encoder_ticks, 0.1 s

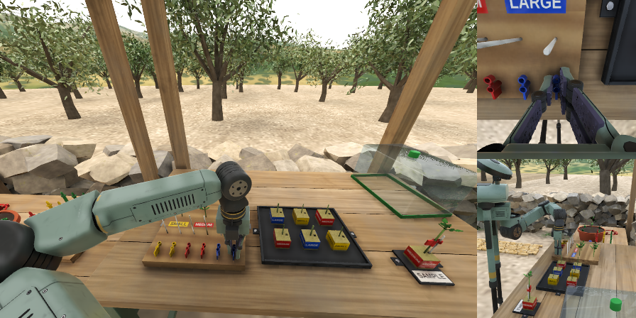R joints -48 106 72 133 66 92 -65, 526 -126 21, 0 0 -100, -40 -92 0, 10. Torso joints 604. Base. Camera 242 -32 475, 83 -32 -46, -35 -94 0
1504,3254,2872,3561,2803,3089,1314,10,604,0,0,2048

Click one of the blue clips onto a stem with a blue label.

1503,3258,2864,3557,2795,3094,1315,0,604,0,0,2048
